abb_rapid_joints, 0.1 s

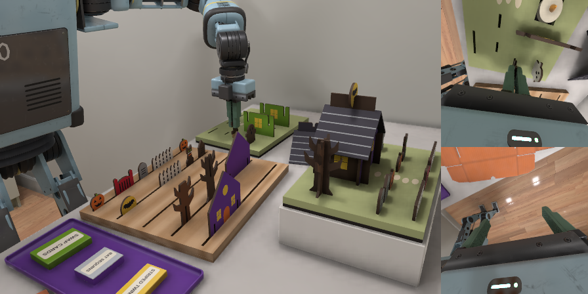R joints 68 102 -48 119 -81 90 -160, 310 -507 1057, 0 0 -100, 0 -100 0, 110. L joints 101 80 -108 115 78 -69 133, 362 429 870, 0 0 -100, 100 10 0, 4. Torso joints 475. Base. Camera 1026 -334 1235, -63 67 -40, 74 67 -5
T_ROB_R: MoveAbsJ [68.1,102.3,-47.7,119.0,-81.4,89.7,-160.4], vmax, fine, tool0;
T_ROB_R: g_MoveTo 110.0;
T_ROB_L: MoveAbsJ [100.6,80.3,-108.2,114.8,78.3,-68.5,132.5], vmax, fine, tool0;
T_ROB_L: g_MoveTo 3.9;
Set_torso [475.4];
Set_base [0.0,0.0,0.0];

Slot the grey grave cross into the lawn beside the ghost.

T_ROB_L: MoveAbsJ [100.3,80.3,-108.2,114.7,78.1,-68.0,132.5], vmax, fine, tool0;
T_ROB_L: g_MoveTo 0.0;
Set_base [0.0,0.1,0.0];
